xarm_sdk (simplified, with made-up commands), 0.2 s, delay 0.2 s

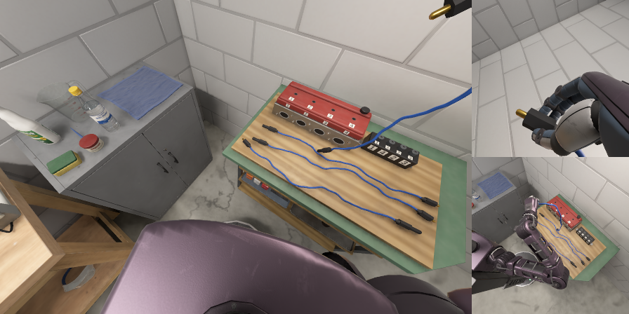R 398 -172 576, 65 6 -75, 57 62 54, 15, tips 15 26 104, 21 53 105, 5 54 105, -9 36 47, -19 35 43. Base. Head 15 61. Camera 113 14 633, 46 13 -88, 26 -96 0
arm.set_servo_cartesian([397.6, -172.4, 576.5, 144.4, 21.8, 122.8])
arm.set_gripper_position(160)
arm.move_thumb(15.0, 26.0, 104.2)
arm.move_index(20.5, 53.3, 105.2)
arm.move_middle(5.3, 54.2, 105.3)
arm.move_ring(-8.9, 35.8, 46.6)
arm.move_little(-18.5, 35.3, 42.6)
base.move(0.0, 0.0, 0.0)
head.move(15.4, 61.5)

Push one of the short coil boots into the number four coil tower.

arm.set_servo_cartesian([402.6, -248.0, 514.0, 150.7, 27.9, 119.4])
arm.set_gripper_position(3)
arm.move_thumb(15.2, 46.8, 96.3)
arm.move_index(18.8, 42.4, 101.6)
arm.move_middle(4.9, 44.8, 101.3)
arm.move_ring(-9.1, 36.0, 46.4)
arm.move_little(-17.9, 34.6, 43.2)
base.move(0.0, 0.1, 0.0)
